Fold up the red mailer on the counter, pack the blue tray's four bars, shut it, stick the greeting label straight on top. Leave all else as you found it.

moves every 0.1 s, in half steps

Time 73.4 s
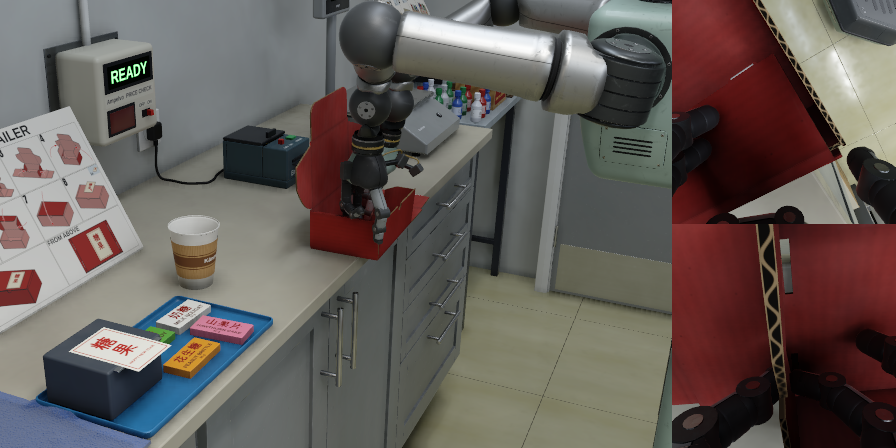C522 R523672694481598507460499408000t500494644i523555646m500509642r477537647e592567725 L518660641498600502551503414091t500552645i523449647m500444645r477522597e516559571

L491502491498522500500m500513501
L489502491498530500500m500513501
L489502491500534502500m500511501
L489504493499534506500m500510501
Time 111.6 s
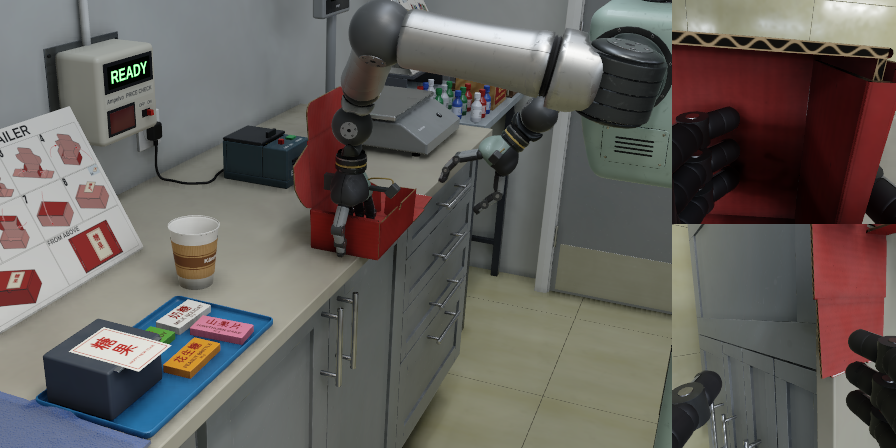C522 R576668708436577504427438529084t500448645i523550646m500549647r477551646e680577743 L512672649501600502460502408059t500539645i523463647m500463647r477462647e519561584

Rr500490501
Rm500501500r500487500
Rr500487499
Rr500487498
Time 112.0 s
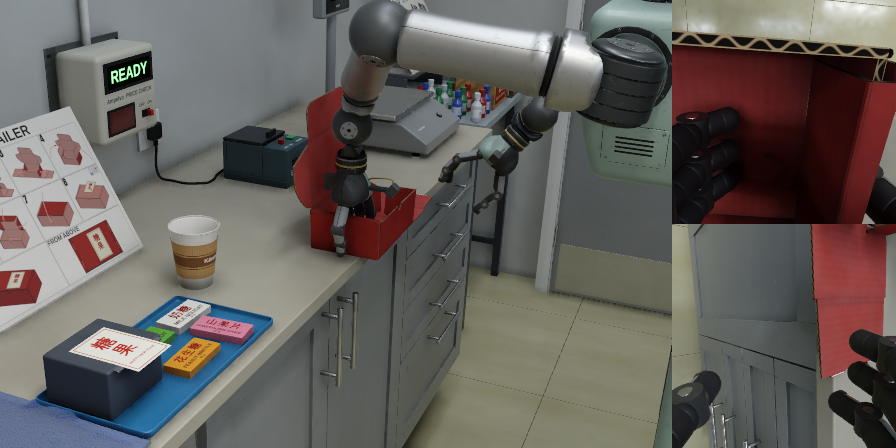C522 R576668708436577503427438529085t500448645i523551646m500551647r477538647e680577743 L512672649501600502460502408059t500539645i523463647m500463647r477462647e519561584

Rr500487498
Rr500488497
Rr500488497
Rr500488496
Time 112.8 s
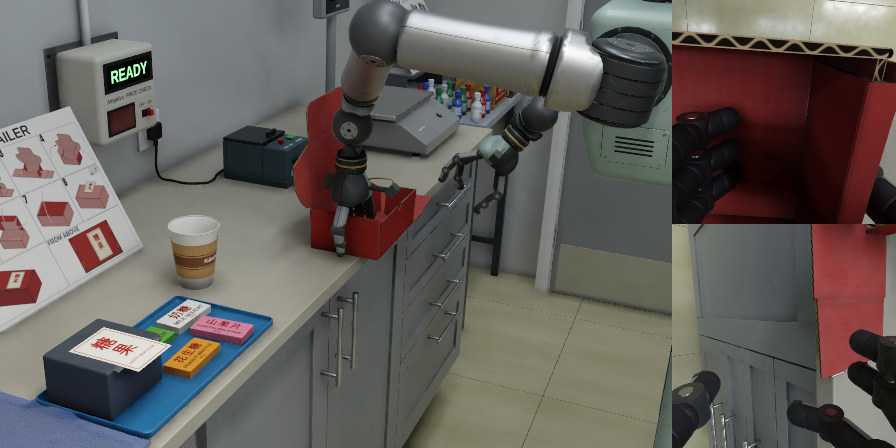C522 R575667708436577503427438529086t500447645i523551646m500551647r477506638e680577743 L512672649501600502460502408059t500539645i523463647m500463647r477462647e519561584

Rr500490494
Rr500490493
R496500496r500490493
Rr500491493
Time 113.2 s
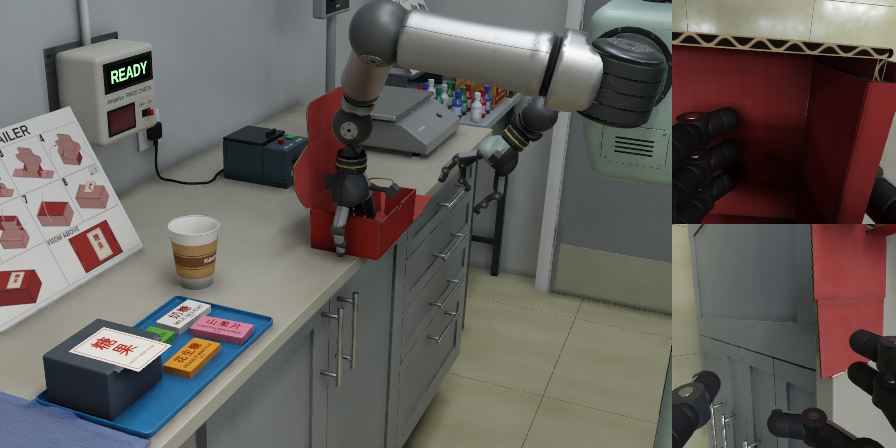C522 R575668707436577503427438529086t500447645i523551646m500551647r477494630e680577743 L512672649501600502460502408059t500539645i523463647m500463647r477462647e519561584

Rr500491492
Rr500492492
Rr500492492
Rr500493491 L502516496
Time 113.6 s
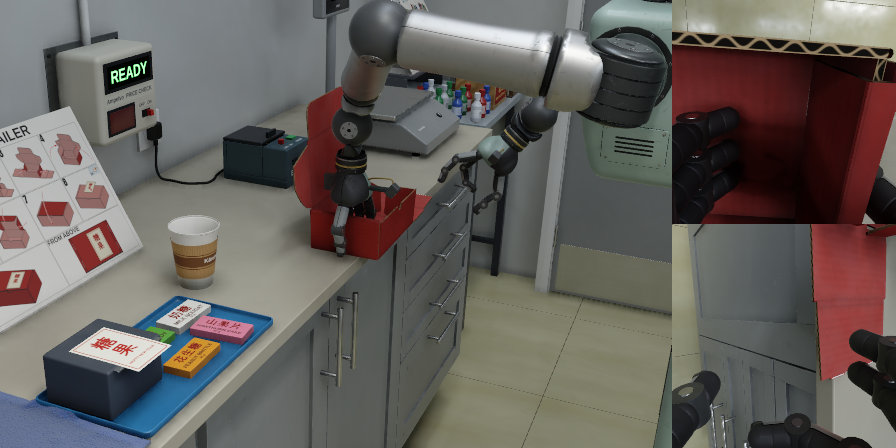C522 R575668707436577503427438529086t500447645i523551646m500551647r477483620e679577744 L512672649501600502460502408059t500539645i523463647m500463647r477462647e519561584

Rr500494492
Rr500496493 L502514496
Rr500498494
Rr500499495
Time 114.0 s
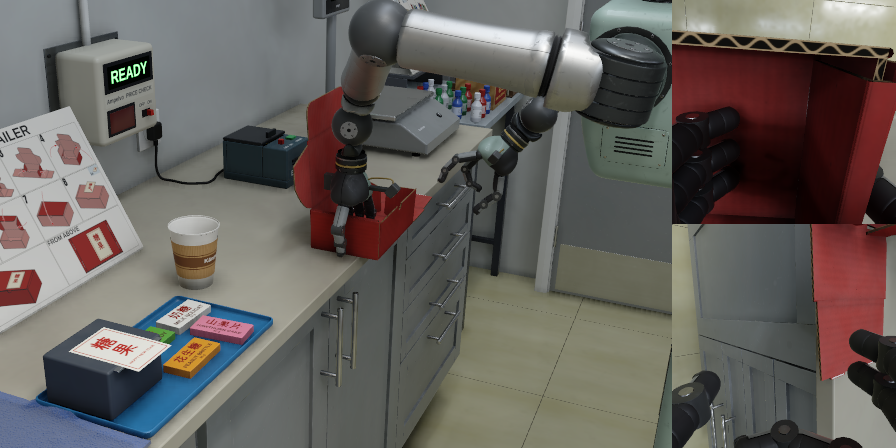C522 R575668707436577503427438529086t500447645i523551646m500551647r477478612e679577744 L512672649501600502460502408059t500539645i523462647m500463647r477462647e519561584

R500500498r500500496
Rr500500496
Rr500500496
Rr500500496
R498504498500500502500r500500496
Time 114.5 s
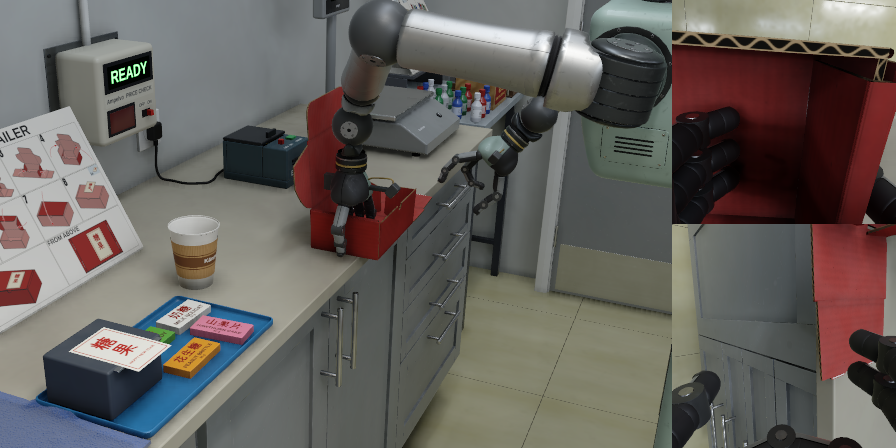C522 R575668707436577503427438529086t500447645i523551646m500551647r477478605e679577744 L512672649501600502460502408059t500539645i523462647m500463647r477462647e519560584

R496532496505504509500r500500496 L502512496
R496562496511508513500r500500496
R496576496515510515500r500501496
R496582496516512518500r500501496e434588500
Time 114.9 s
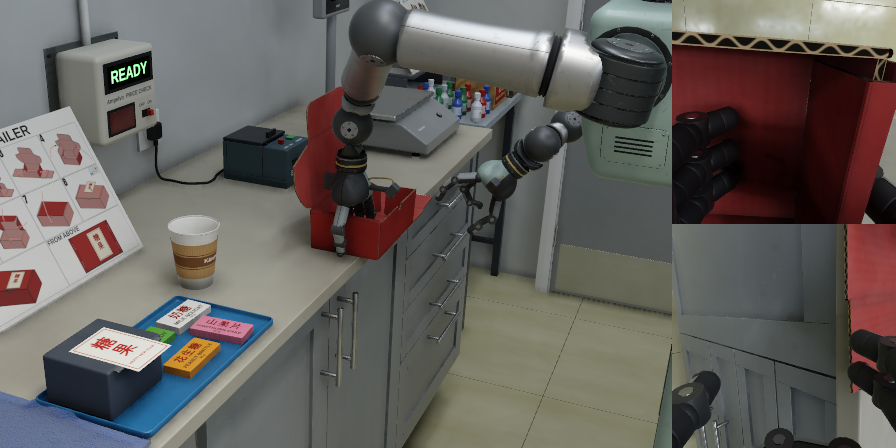C522 R574681707429570513435429528086t500447645i523551646m500551647r477478599e671584745 L512672649501600502460502408059t500539645i523462647m500462647r477462647e519560584

R494580497514510517500e441598488
R492572501511508515500r500500499
R481556506507506513500 Li500500499m500500499r500501500
R473540510505504509500 Lr500501499
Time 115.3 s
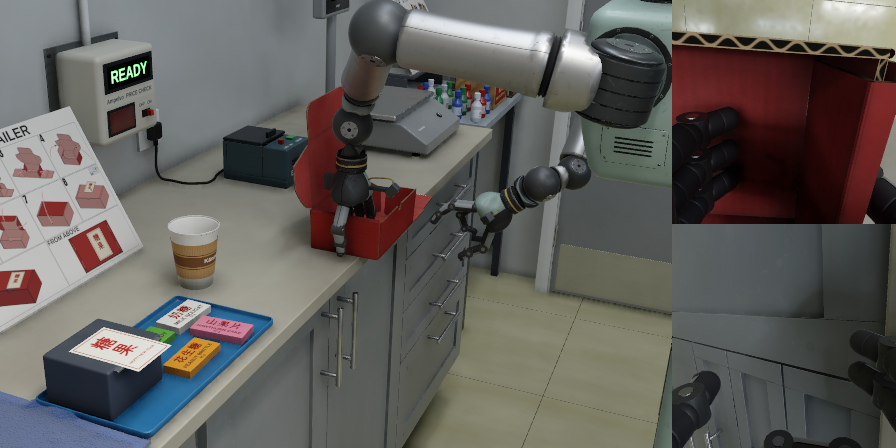C522 R571694708424562521443422526086t500447645i523551646m500551647r477478597e660602742 L512672649501600502460502408059t500539645i523463647m500463647r477462647e519560584

R465522511503502506500
R462504515 L501512494i500498501m500498501
R471484513 Li500497502m500496502r500498502
R483466508 L501512494i500498502m500497502
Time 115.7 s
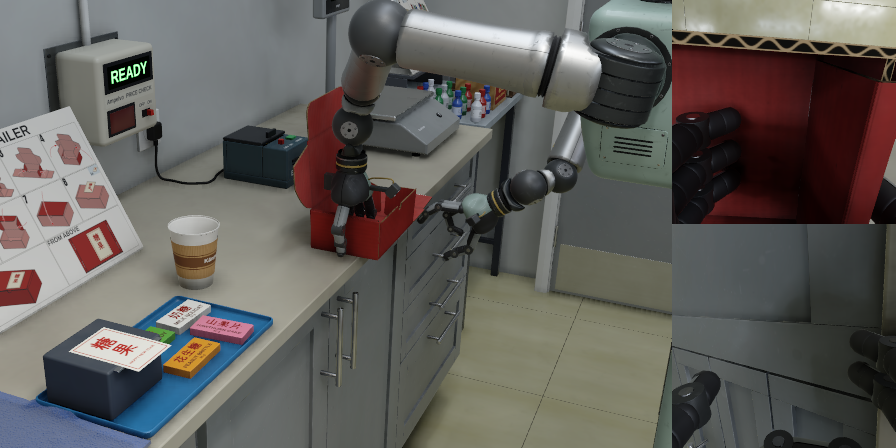C522 R564696711423559523446420526086t500447645i523551646m500551647r477478597e656604742 L512672649501600501460502408058t500539645i523463646m500464646r477463646e519561585

R494452503498496500500
R496444502494492503500 Li500499500m500498500r500499500
R494444497487486505500e535446513 Li500498500r500498500
R493442493483482506500i500501500 Li500497501m500496501r500497501
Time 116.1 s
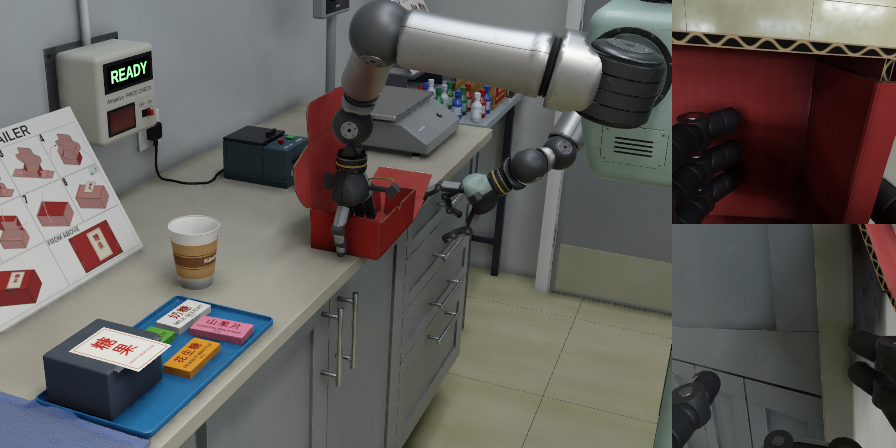C522 R563685712420559515446420526086t500447645i523550647m500551647r477478597e662595744 L512672649501600502460502408058t500539645i523464646m500464646r477463646e519561584

R491442487481480506500i500503500 Li500495501m500495501r500496501
R490444483479478506500i500504500 Lr500496502
R488450481476480504500i500505500 Li500495501m500495501
R486454479474484500500
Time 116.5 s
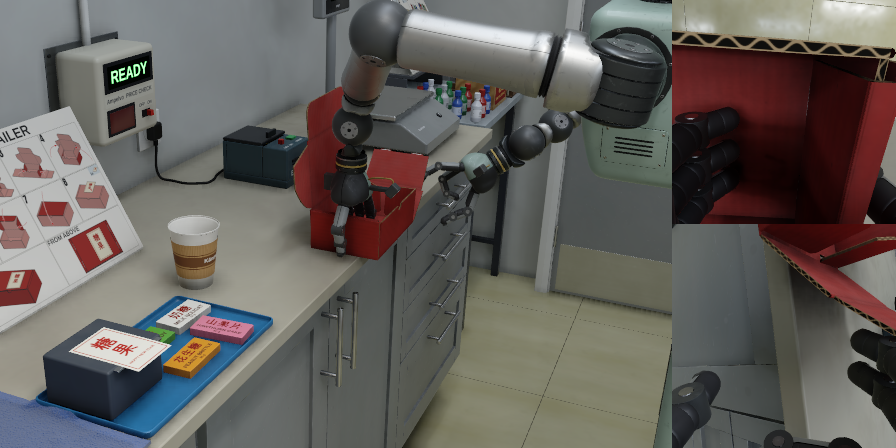C522 R560672707417556491445423532086t500447645i523552647m500551647r477478597e671585745 L512672649500600502460502408059t500539645i523462646m500462646r477462646e519561584

R484460474470490495500
R484466474467498493500i500500499
R482468474467504493500i500498499
R480470474465506493500i500497499
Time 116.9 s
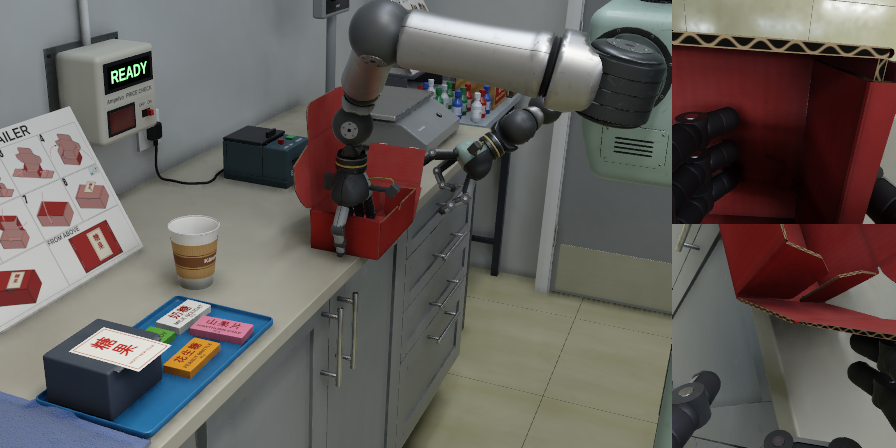C522 R557664702420555477441436549086t500447645i523551646m500551647r477478597e672582745 L512672649500600502460502408059t500539645i523462646m500462646r477462646e519561584

R481470472465506493500i500497499 L502514496
R483472472467506493500i500499500
R481474468472504499500i500501501
R481480462479502510500 L502512496
